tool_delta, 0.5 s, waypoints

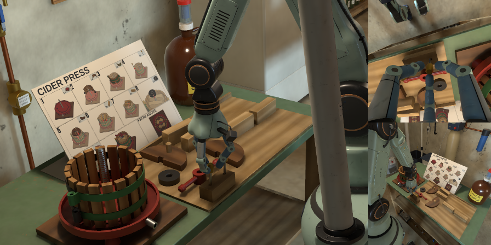R 1 762 1236, -1 100 0, -100 -1 -8, 24, tips 0 -20 146, 18 10 146, -17 10 146. Base. Camera 865, -4 46 89, 100 8 0

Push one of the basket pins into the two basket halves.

R501500503500500500491t500505500i496497500m504498501 B500500500
